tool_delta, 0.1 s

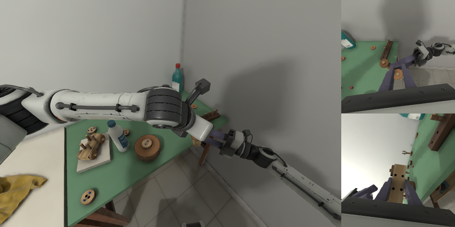R 118 410 319, -89 0 46, 0 100 0, 43. L 110 326 275, 47 75 46, 72 -2 -70, 27. Base. Head -6 43. Camera 1257, 0 68 73, 100 0 0

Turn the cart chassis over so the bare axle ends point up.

R500500500500500500490 L500500500 B500500504
